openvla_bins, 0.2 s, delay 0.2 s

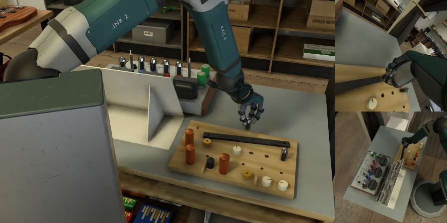R 264 29 1067, 4 81 59, 84 -35 42, 14, tips 15 33 124, 24 62 126, 7 62 125. Base. Camera 767, -3 -81 -59

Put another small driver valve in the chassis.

107 100 145 128 117 118 0 128 128 128 128 128 128 128 128 128 128 128 128
